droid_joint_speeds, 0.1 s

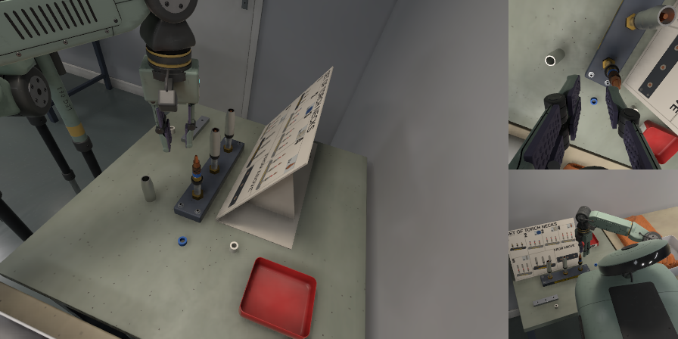R joints 51 118 -68 108 -56 100 118, 619 87 203, -1 0 -100, 79 61 -1, 28. Torso joints 618. Base. Camera 899 -192 526, -26 65 -71, 86 49 14

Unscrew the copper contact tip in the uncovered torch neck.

[-0.21, -0.04, -0.18, -0.17, -0.09, -0.03, -0.13, 0.77, 0.000, 0.000, 0.000, 0.00]
